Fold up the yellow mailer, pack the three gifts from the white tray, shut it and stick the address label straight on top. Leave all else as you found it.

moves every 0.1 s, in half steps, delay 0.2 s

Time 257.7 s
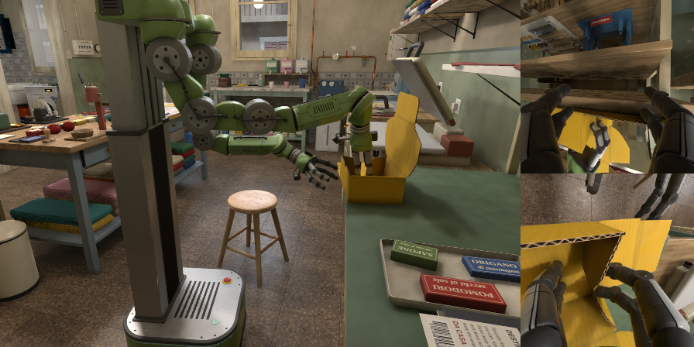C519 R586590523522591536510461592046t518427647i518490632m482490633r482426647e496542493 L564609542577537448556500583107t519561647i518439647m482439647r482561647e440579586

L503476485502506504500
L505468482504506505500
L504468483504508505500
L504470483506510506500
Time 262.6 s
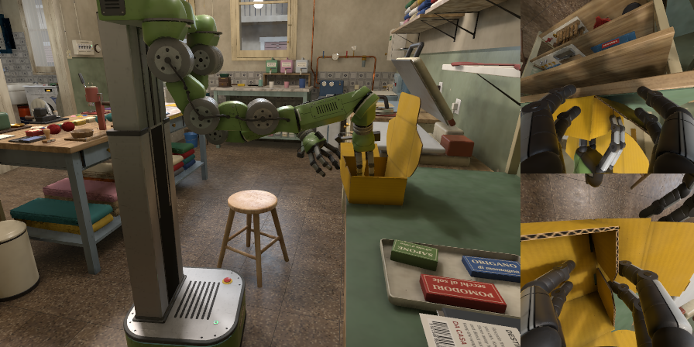C519 R587587522521590539511458590039t518452647i518507646m482506647r482440647e497541492 L563595538559565451563500577084t518549647i518449647m482453647r482549647e452572584

R498446496508500498500t500512500r500511500 L498492528495484511500t500493500i500511500m500512500r500488500
R499456487503500499500t500512500r500512500 L509492544490484515500t500492500i500512500m500512500r500488500
R502482465486500503500t500512500r500512500 L511492553488484518500t500491500i500512500m500513500r500488500
R502504443472498503500t500506500r500512500 L511490553488484518500t500488500i500513500m500512500r500488500
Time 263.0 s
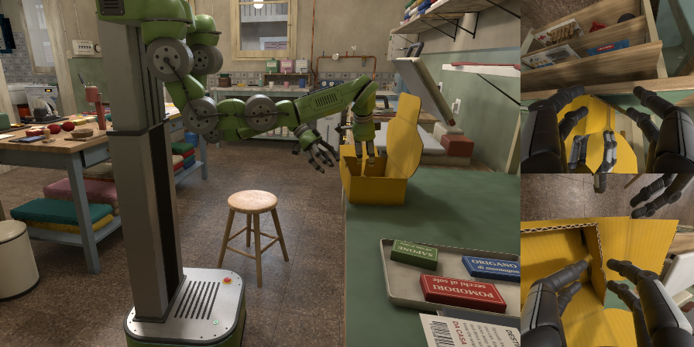C519 R587577522523587543511454588023t518468647i518507647m482506647r482454647e497537491 L562594542560568457554505584064t518542647i518462647m482466647r482535647e451570584

R501514433466500504500t500505500r500512500 L511488553488484518500t500488500i500512500m500506500r500494500
R501514431466500504500t500502500r500512500 L511490553486484517500t500488500i500506500m500504500r500494500
R499514432466500504500r500512500 L508492553485484519500t500497499i500505498m500505498r500495498
R499514432465500503500i500514500m500515500r500509500 L511490553488484518500t500490497i500516494m500516494r500483494
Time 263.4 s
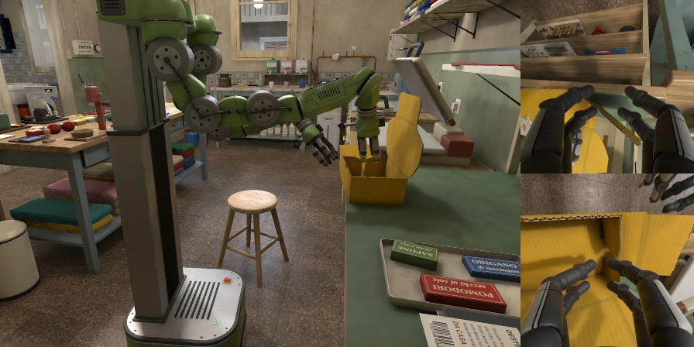C519 R587578510521594526511471595013t518478647i518507647m482506647r482468647e499534490 L564592553556571457543519588036t518528647i518477647m482478647r482523647e456568585

R499514432465500503500 L511490553488484518500t500496500i500501500m500500499r500499500
R501516438469500503500 L511490553488484518500t500493498i500508498m500507498r500493498
R498524453482500502500 L509490552486484517500t500500502i500493503m500492503r500508503
R495530468493500503500 L516492544488486518500t500501501
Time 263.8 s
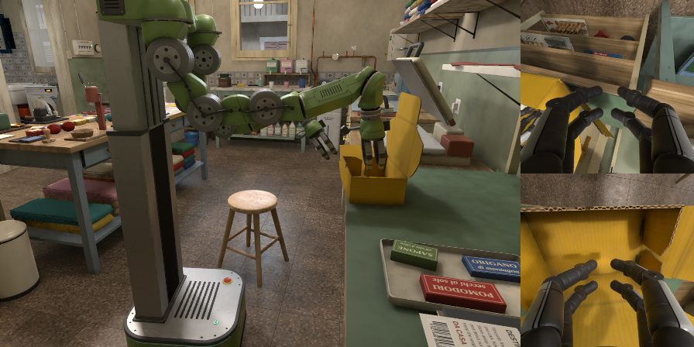C519 R588581496518598503511495599023t518479647i518518647m482517647r482478647e501534490 L567590564551574456529533590019t518520646i518485645m482486644r482515645e461565587

R493532474 L529494524491494521500r500506502
R495532475501500503500 L543494504494502520500
R494534472499500504500 L548494496494506520500i500499500
R497532476 L549496494494506520500
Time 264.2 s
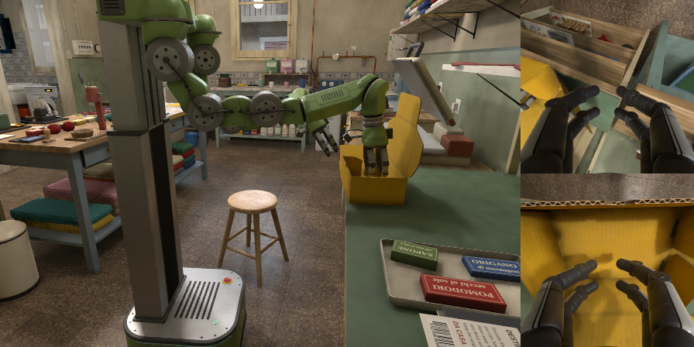C519 R587587489516599498511500599027t518479647i518521647m482521647r482478647e501537488 L571589571544577454518543588025t518520647i518480647m482480647r482520646e472560590

R494528487 L548494496494506520500
R496524495 L547494495495506518500
R496522499 L545492497495504518500
R497522501 L547494495495504518500
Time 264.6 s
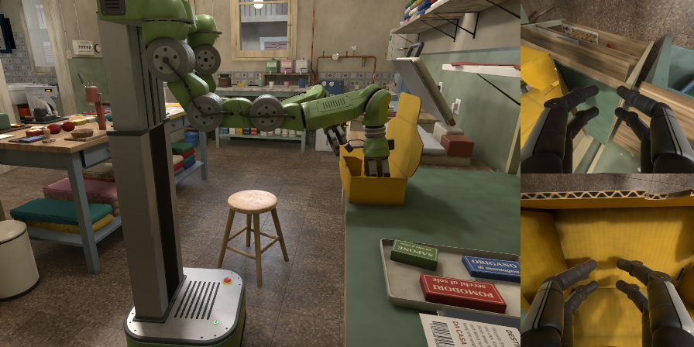C519 R587593485514599498511500599027t518479647i518521647m482521647r482478647e501538487 L580589570531580449515549586025t518521647i518480647m482480647r482520646e485554591

R497522501 L548494496494504520500
R498522499 L541494496494504516500
L523496498497502508500
Le516506501
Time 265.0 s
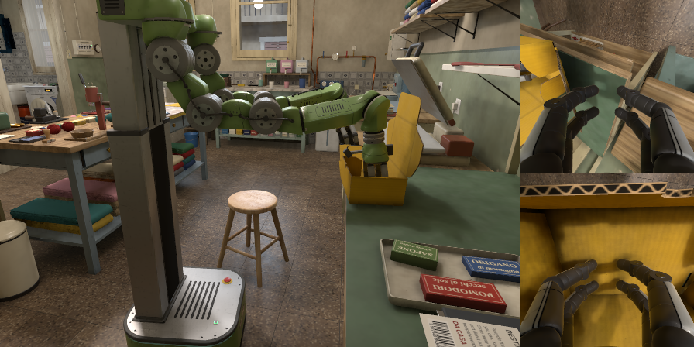C519 R587597485514599498511500599026t518479647i518521646m482521647r482478647e501540487 L591588569516581444510555583025t518521647i518480647m482480647r482520646e506540594

Re500506500 Le503518499
hold
hold
Ri500501502
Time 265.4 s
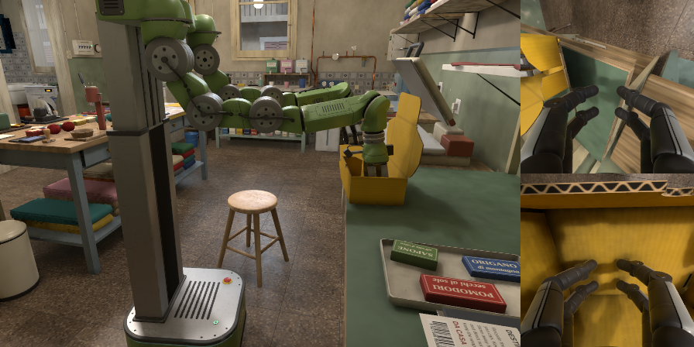C519 R587597485514599498511501599026t518479646i518521646m482521647r482478647e501539487 L593587569514581443510556582025t518521647i518480647m482480647r482520646e507540594

R496516499 L499502497
R496500499e498510499 L499504490497500501500e500500500
R497490493 L500506486
R499490483 L497504483494500501500
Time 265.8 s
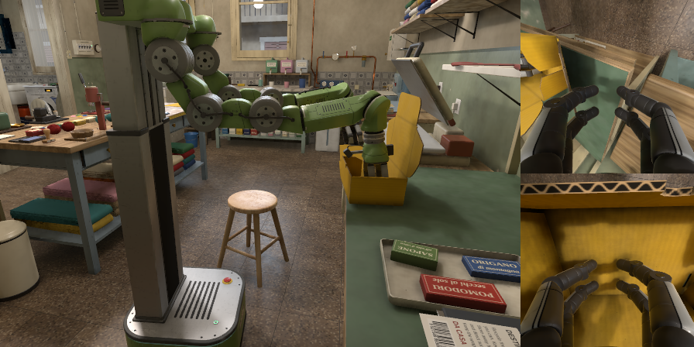C519 R587597485514599498511500599026t518478647i518520646m482521647r482478647e501539487 L593588569514581443510556582025t518521647i518480647m482480647r482520646e507541594

R498496477 L494502487
R496506485i500500499
R496514495
R497518501
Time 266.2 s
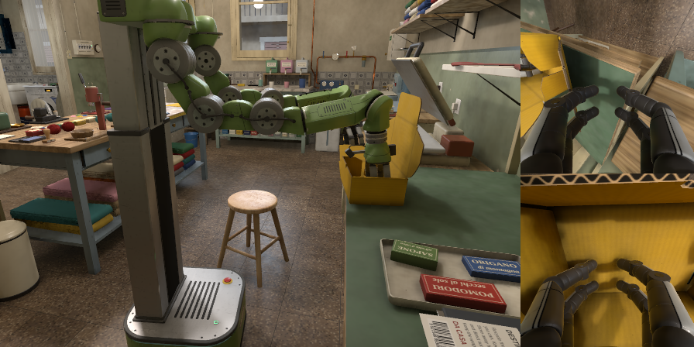C519 R587596482514599498511500599027t518479647i518522648m482521647r482478647e501540486 L593589566514579441509559580025t518521647i518480647m482480647r482520646e507542594

R497522501 L498494496498498499500
L499480487494498501500
L498468477493500500500
L499464473
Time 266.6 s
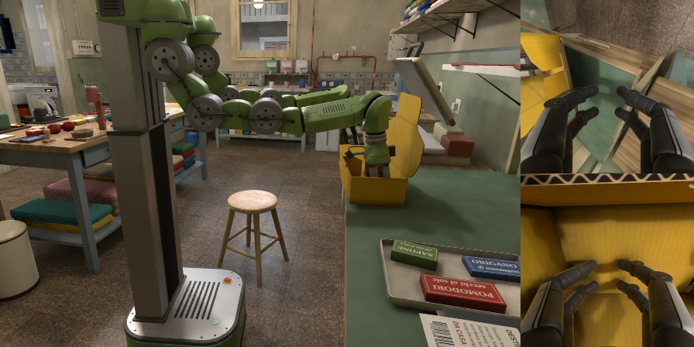C519 R587597482514599498511501599027t518478646i518521646m482521647r482478647e501540485 L592587565515578439509560580025t518521647i518480647m482480647r482520646e507541593

Ri500499501 L498466470
L497468469499500502500
L495470468
L496472466502500501500
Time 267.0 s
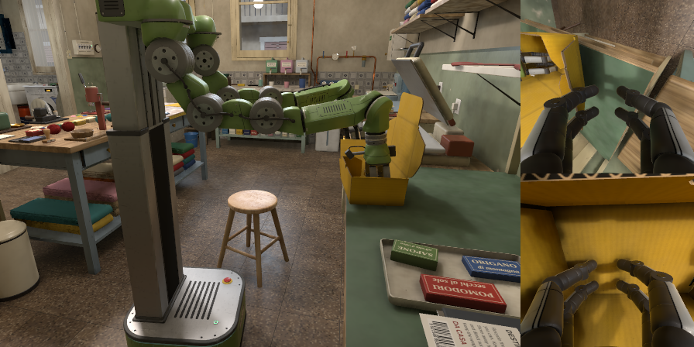C519 R587597482514599498511501599027t518478646i518521646m482521647r482478647e502540485 L592580559514577438509562578025t518521647i518480647m482480647r482520646e506539591

Ri500499502 L497472462506500499500
Rt501501501 L496472459506500499500
L496474456504500501500i500499500
L497478455506502502500
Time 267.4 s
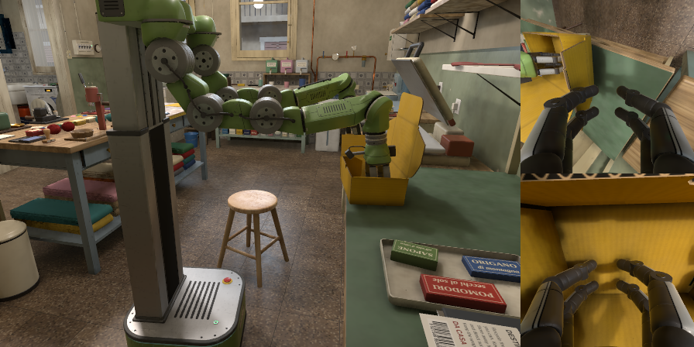C519 R587597482514599498511500599027t518478647i518521646m482521647r482478647e502540485 L591574552515578440509560580025t518521647i518480647m482480647r482520646e506537587

Rt500502500 L496478452509502501500
L496478452509502501500
Ri500501502 L496480452509502501500
L494484451506502502500
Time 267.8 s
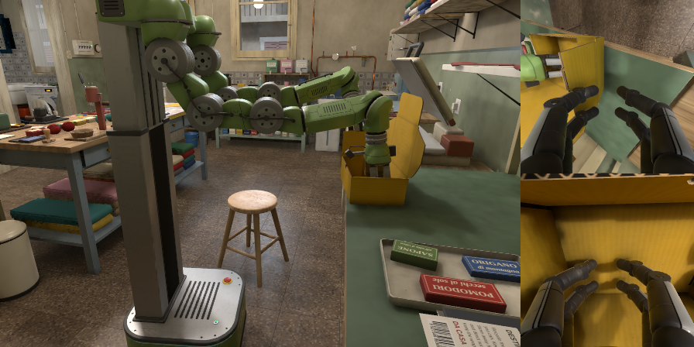C519 R587596482514599498511500599027t519478647i518521647m482521647r482478647e502540485 L590570544514581443509556582025t518521647i518480647m482480647r482520646e506535584

Rt500502499i500501501 L494488451506500502500
L494488451506500502500
R496522499500500500500 L496492452509502501500
L496504456515502503500
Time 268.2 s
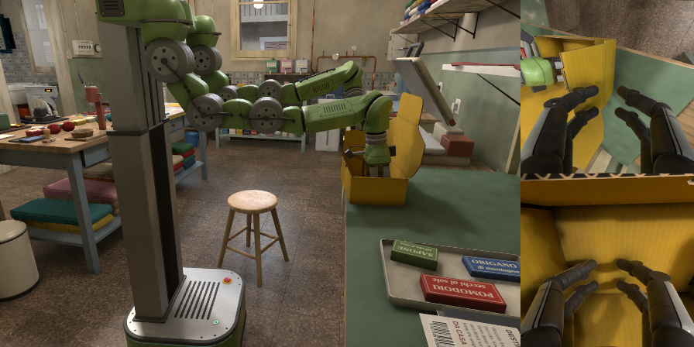C519 R587597482514599498511500599027t519478647i518521646m482521647r482478647e502540485 L589567534512584447509552585025t518521647i518480647m482480647r482520646e507532577

Rt500503500 L497514462521502502500
L497516465521502502500i500499500
R496522499i500501502 L498516467518502502500
R496522499 L498520474518502502500
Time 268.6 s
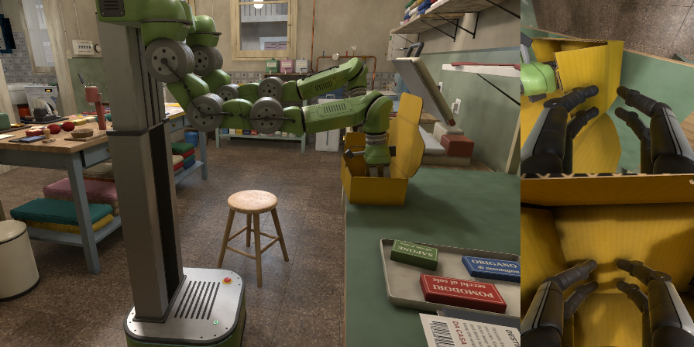C519 R587597482514599498511500599027t519479647i518521646m482521647r482478647e502540485 L588569526510590458510541591025t518521647i518480647m482480647r482520646e508529570

L499524480518502502500
L499524483515500503500
L498520484513500502500i500496501
L499514490i500496502
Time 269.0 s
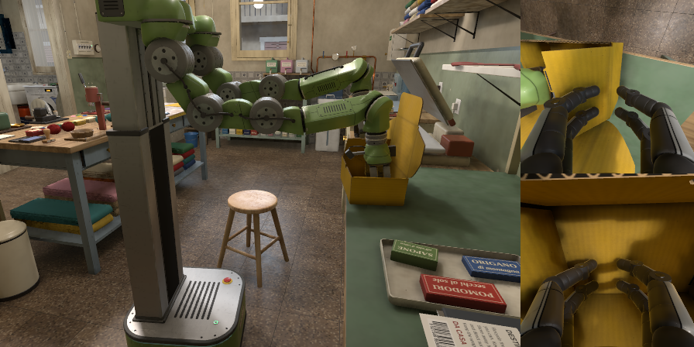C519 R587597482514599498511500599027t519479647i518521646m482521647r482478647e502540485 L588573522508594468511531594023t518521647i518481645m482480647r482520646e510526565

Li500495502
hold
Li500495502
L499508497502500501500i500494503
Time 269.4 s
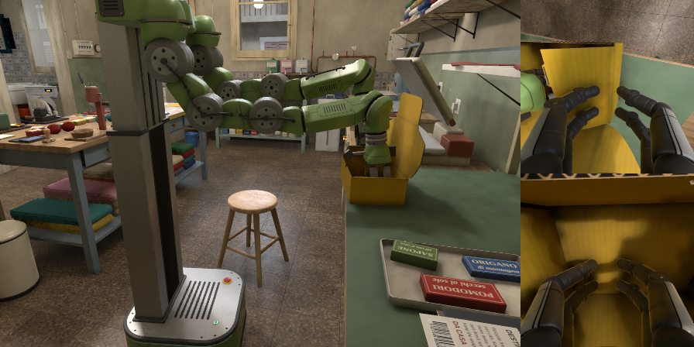C519 R587597482514599499511500599027t519479647i518521647m482521647r482478647e502540485 L588574521508595471511528595023t518521647i518481645m482480647r482520646e511526563

L497516493504500501500
Ri500501502 L495522489506500502500i500494503
L495526489508500503500
L497524491508500503500i500495502
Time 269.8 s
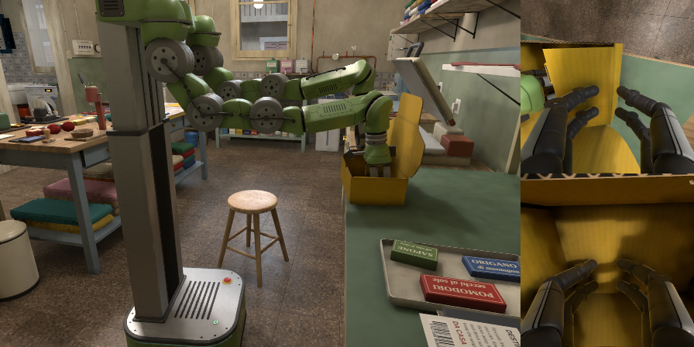C519 R587597482514599499511500599027t519479647i518521647m482521647r482478647e502540485 L587575520507596473511526596025t518521647i518480647m482480647r482520646e511526562

L497522493
L498522496503500499500
L500522500504500498500
L500526500506500499500i500498500
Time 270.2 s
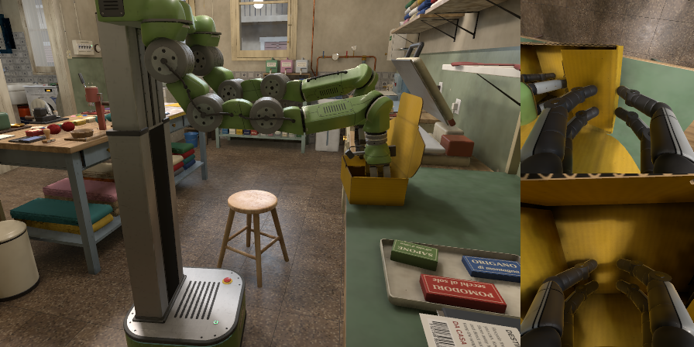C519 R587597482514599499511500599027t519479647i518521647m482521647r482478647e502540485 L587579519506597477511522597028t518521647i518477648m482480647r482520646e511526560

Ri500502501 L499534497511500498500i500500499
L498542496516500498500i500502499
L498542496516500498500i500503499
L498538496513500499500i500503499
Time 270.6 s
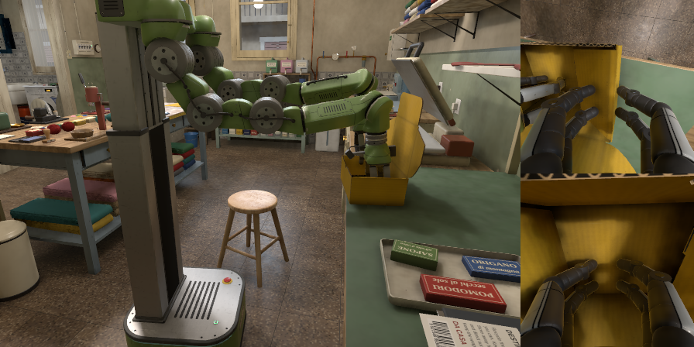C519 R587597482514599499511500599027t519479647i518521647m482521647r482478647e502540485 L587584518507598482511517598030t518521647i518475648m482479647r482520647e511528559

Ri500501502 L498536499510498499500i500503500
L498538499512498501500i500504500
Ri500500502 L501542498516500501500t500498500
L501540498516500501500m500502500
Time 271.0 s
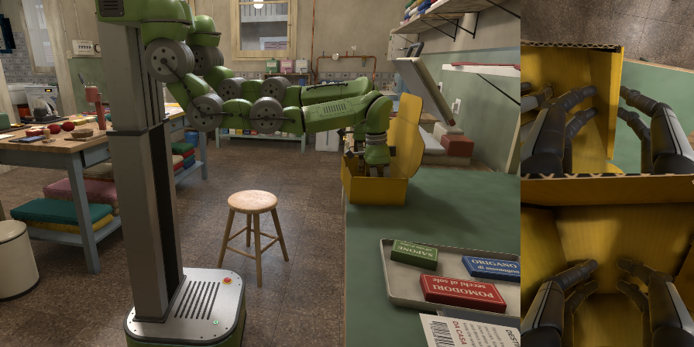C519 R587597482514599498511500599027t519479647i518522646m482521647r482478647e502540485 L587591518508599492510508599028t518522647i518478647m482479647r482521647e512529555

L500524500510500499500i500503499
Lt500498499r500498500
Li500504499
Lt500497499m500503499
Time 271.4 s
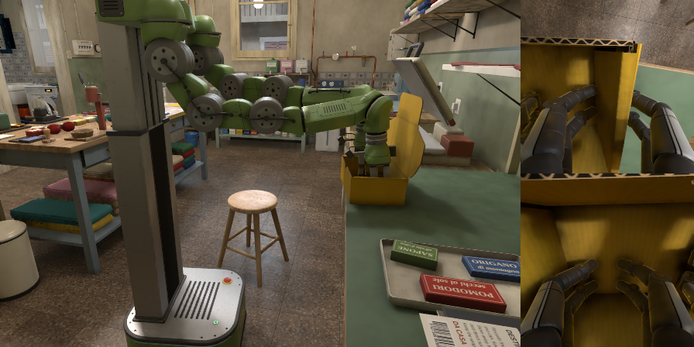C519 R587597482514599499511500599027t519479647i518522647m482521647r482478647e502540485 L587595518508600499511500599028t518522647i518478647m482478647r482522647e513527552

R494520498 Lt500491497i500513496m500513496r500488496
R492512494 L498510503t500481492i500527488m500527488r500473488
R491508492t499501499 Lt500472486i500539479m500539479r500461479
Ri500500501 L497508505t500472486r500462479
Rt500498500 L498502503t500477489i500528485m500529484r500467482
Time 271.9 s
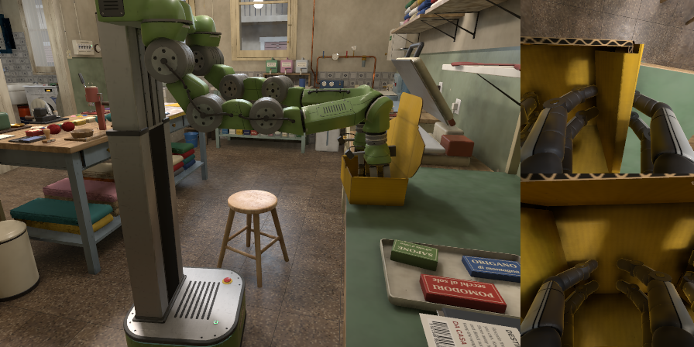C519 R587596481514599499511499599026t518481646i518522647m482521647r482478647e501540485 L587596518508600499511500599020t519519645i518483645m482484645r482519646e513528552

R494506498 L497498505i500522488m500524487r500472484
L497498508i500523488
Lt500482491
L499500509
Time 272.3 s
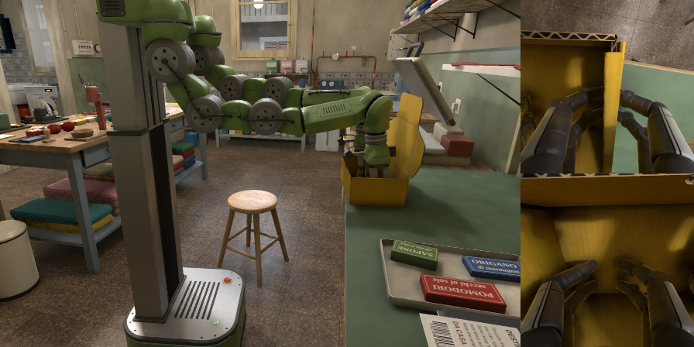C519 R587596481514599499511499599026t518479646i518521647m482521647r482478647e501540485 L587597518508600499511500599003t519510643i518492642m482491642r482510643e513529552

hold
hold
Ri500499500 L498500506
R496508499499498502500
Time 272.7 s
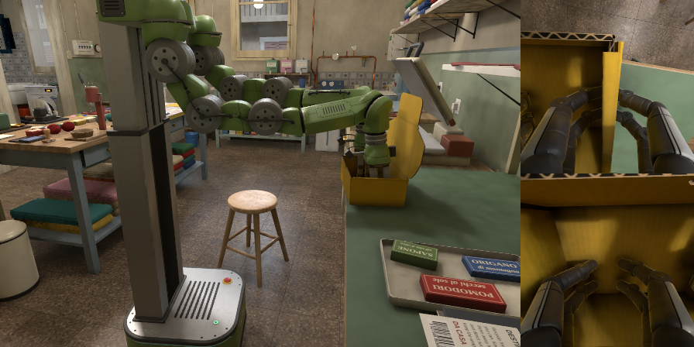C519 R586596480514599499512499599028t518479646i518522647m482521647r482478647e500540485 L587597519507600499511500599003t519510643i518491642m482491643r482510643e512529553

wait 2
Rt500498501i500500499m500502500r500499500 Lt500485492i500522489m500523488r500476487
Rt500493501i500505500m500507500r500494500 Lt500493497i500510496m500510496r500489496
Rt500494500i500506500 Lt500501500i500500501m500500501r500500501
R496506502t500492500i500507500 Lt500501500i500499500m500499500r500501500
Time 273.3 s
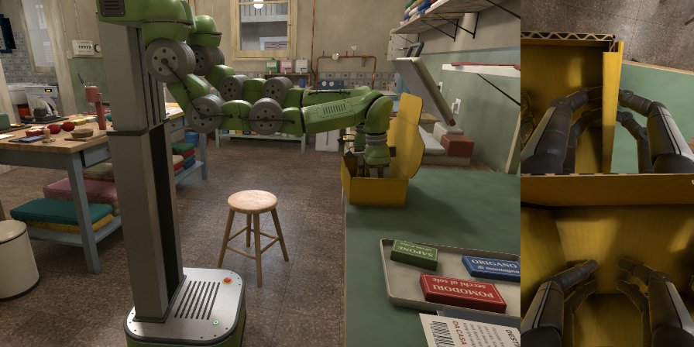C519 R587597480514599499511499599029t518479646i518523647m482522647r482478647e501540484 L587597519507600499511500599004t519510643i518491643m482491643r482510643e512529553

Rt500494500 Lt500502500i500499500m500499500r500501500
Rt500495501i500506501 Lt500502500i500499499m500499499r500502499
Rt500495501i500506501 Lt500505500i500496500m500496500r500505500
Lt500511502i500487502m500487502r500512502
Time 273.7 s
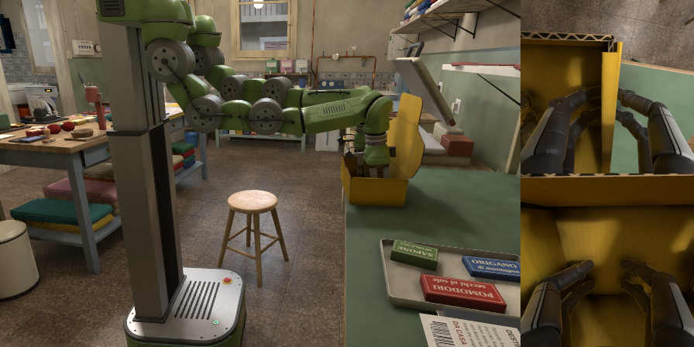C519 R586597480514599499511500599037t518473646i518526646m482528647r482473647e501540485 L587597519508600499511500599009t519512644i518488644m482488644r482512644e512529553

Lt500512502i500483502m500484502r500513502
Lt500509502i500486502m500486502r500511502
Lt500505501i500494501m500494501
Ri500504502 Li500499501m500499501
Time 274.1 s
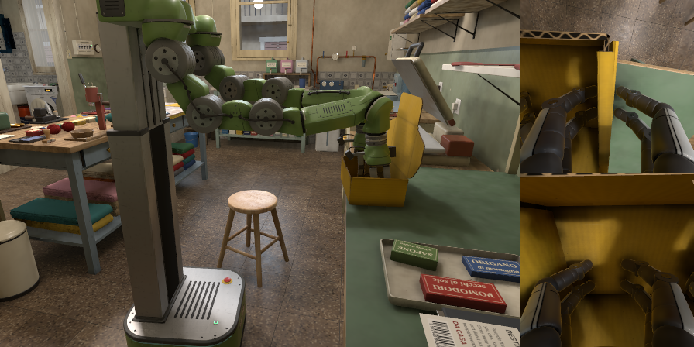C519 R587597481513599499511500599041t518472646i518528646m482528647r482473647e501540485 L587597520507600499511500599033t519524645i518475645m482475645r482523645e512529553

Lt500502501i500501501
Rt501497501
Rt501498501
Rt501499501
hold
Rt500500501
L496496502r500501501
L496476502499500497500
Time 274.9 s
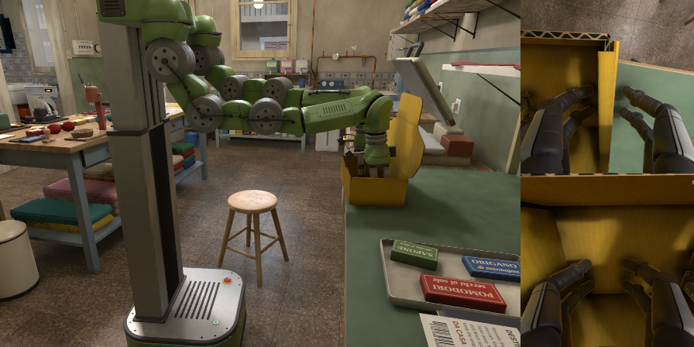C519 R587596480514599499510500599042t519471647i518529647m482528647r482473647e501540485 L587597519508600499511500599040t519528647i518472647m482472647r482527646e512529553

R496506502t499500500 L496448499498500492500
R496480502i500503501 L496428499499500487500
R497448505 L494426498499500487500e481500504
R499418504t500501499i500499500 L496428499499500487500e487500498
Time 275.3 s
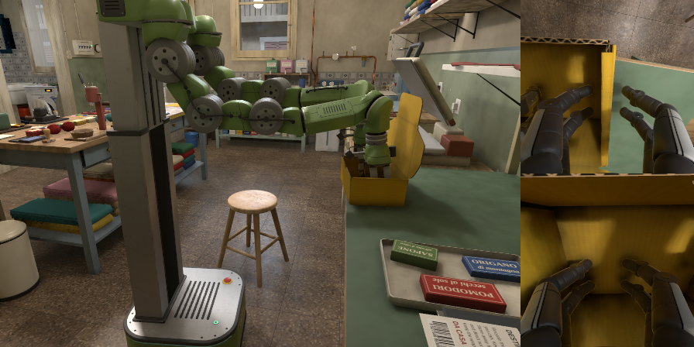C519 R586596480513599499511500599043t518471647i518530647m482528647r482473647e501540485 L587588519513599498511500599040t519528647i518472647m482472647r482528647e509529554

R497412505i500497499e511464502 L494428501498500489500
R497414505e512464501 L496454509491500499500e497496501
R498418503i500498499e512478501 L499484519482502509500e517484526
R494442479509500501500e514488500 L505504525473502518500e526480537
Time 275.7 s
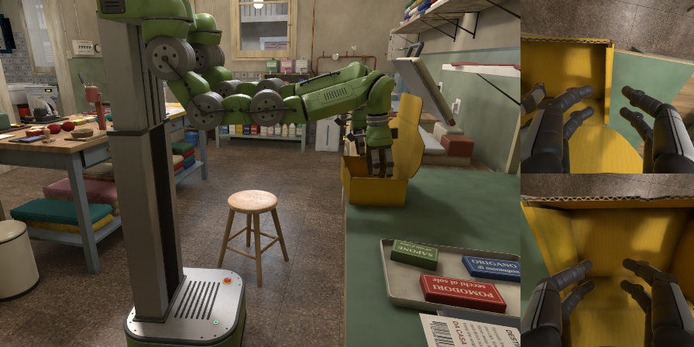C519 R586581481514599499511500599041t518472647i518529647m482528647r482473647e501534485 L587575519520598497511501599040t519528647i518472647m482472647r482528647e506530554

R485482447520500506500 L506508528472504520500
R480504422531498508500 L504506527472504520500
R479506416532498507500 L502504523473502518500
R477506420532498507500 L499502516479500513500
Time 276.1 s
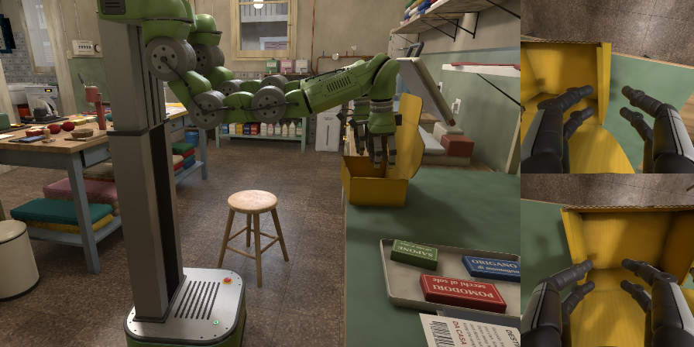C519 R584573473511599510510488599040t518472647i518528647m482528647r482472647e503530477 L588576524506597477511522597040t519528647i518472647m482472647r482528647e511526562

R476506424529498507500
R482510447521498504500
R491516477e504492479 Le506500499
R497514498
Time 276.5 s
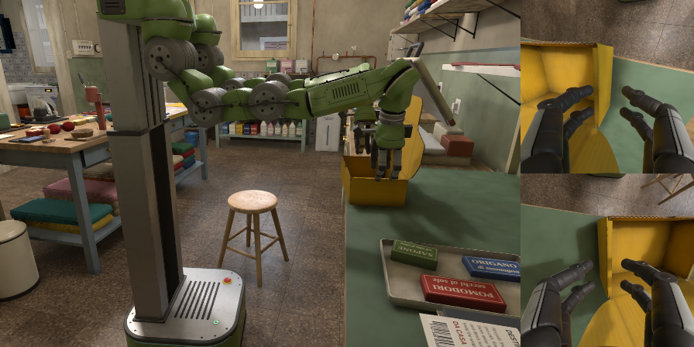C519 R580574458507595530510469595040t518472647i518528647m482528647r482472647e503526464 L588577525500595469510531595040t519528647i518472647m482472647r482528647e513525566

hold
R497500505
hold
hold
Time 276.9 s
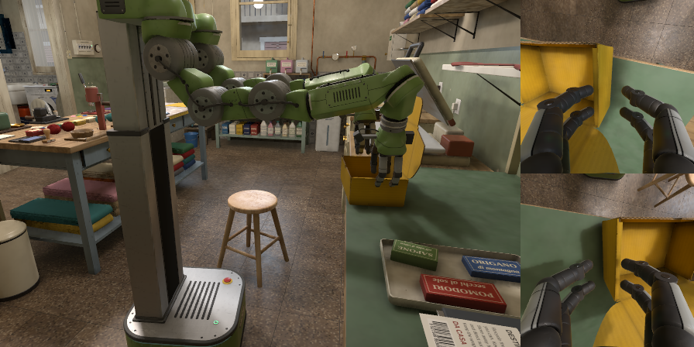C519 R580576458507595531510469595040t518472647i518528647m482528647r482472647e503526464 L588577525500595469510531595040t519528647i518472647m482472647r482528647e513526566

hold
L496498502
R496496502 L494498506
hold
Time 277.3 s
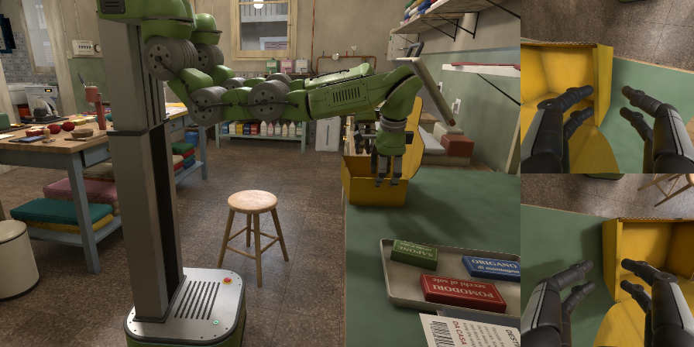C519 R580577458507595531510469595040t518472647i518528647m482528647r482472647e503526464 L588577525500595469510531595040t519528647i518472647m482472647r482528647e513526566

L495496504
hold
hold
R496506502 L496510502
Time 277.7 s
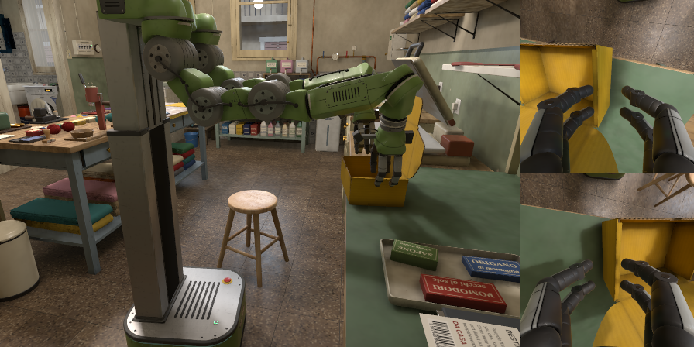C519 R580576458507595531510469595040t518472647i518528647m482528647r482472647e503526464 L587576526501595469510531595040t519528647i518472647m482472647r482528647e513526566

R496514502 L496518502
R496518502 L496524502
R497516501 L498522503
R497516501 L498524503
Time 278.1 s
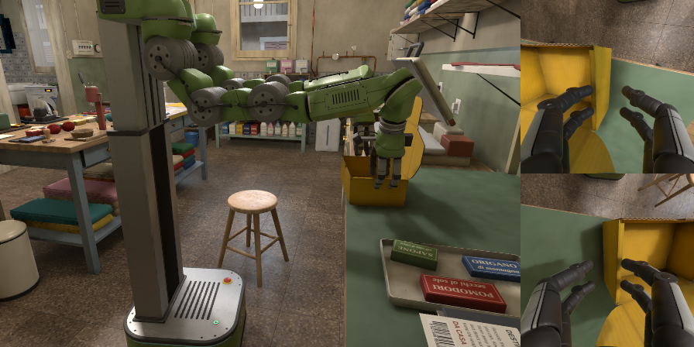C519 R580579458507595531510469594040t518472647i518528647m482528647r482472647e503528464 L587579526500595469510531595040t519528647i518472646m482472647r482528647e512527566

R499518502 L496530502
R499518502 L496530502i500502501
Ri500498501
R499514502m500499500 L497522501i500504502m500502500
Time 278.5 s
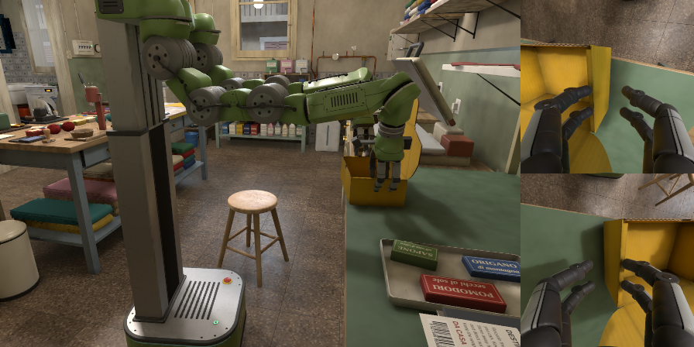C519 R580580458508595531510468594041t518472647i518529646m482529647r482472647e503529464 L587580526501594467510533594043t519528647i518470645m482471647r482528647e513528567

R499510502 L497514501m500503500
R499508502i500497501m500498499 L497510501i500505502
R498506503497502501500 L499506502504502501500m500503500
R496506502498508496500i500497501 L506504502503504495500
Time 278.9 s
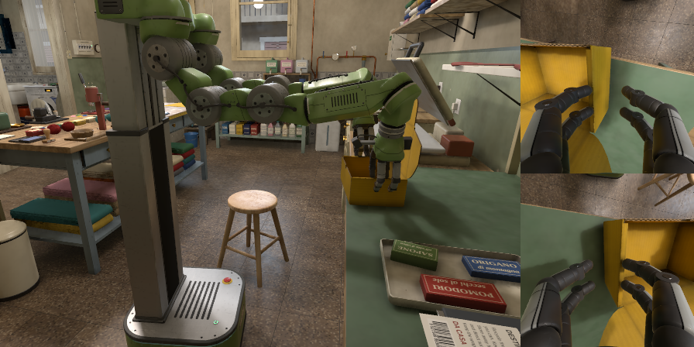C519 R580580458507595531510468594041t518472647i518529646m482529647r482472647e503528464 L587580526501594467510533594042t519528647i518470646m482471647r482528647e513528567

R493506503497514491500i500497501m500499500 L514506500502506489500i500504501
R493506503496518485500 L523506498501506484500
R492506504495518482500m500500501 L526506498501506481500i500505501m500500499
R492506504495520482500i500497501 L527506499499506480500i500504500m500499500
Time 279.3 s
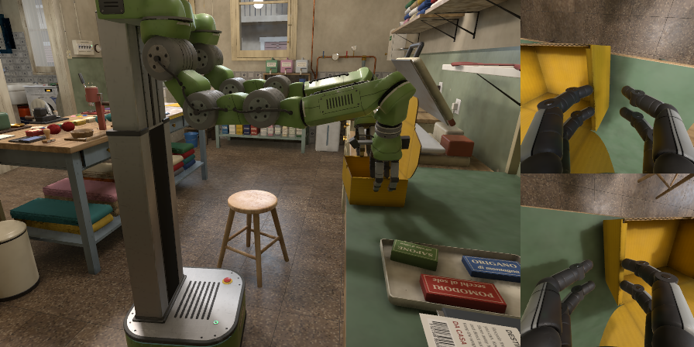C519 R579580458516594529515469594040t518472647i518528647m482527646r482472647e498533465 L590580525505594467516532593041t519528647i518472647m482473647r482528647e513528567

R493506503496518485500m500501500 L524506499498506482500i500505500
R495506504497512491500 L514506500501504488500
R496506502 L504506501502502494500i500505499
R498500503498502496500 L499500502502500494500
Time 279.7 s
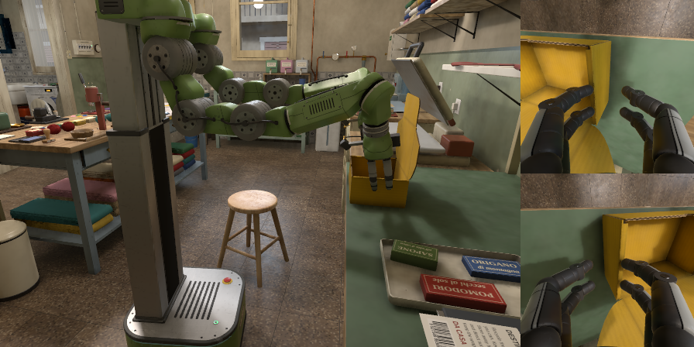C519 R579579458529593525523468592040t518472647i518528647m482528647r482472647e491541468 L595579525514593465523532592041t519528647i518471648m482472647r482528647e513531567

R497494501496502495500 L499492502500498493500
R496486502497502493500 L498486503500496493500i500505499
R496480502497502493500 L495480504498496492500
R488468504498502492500i500500499 L488466504498498492500
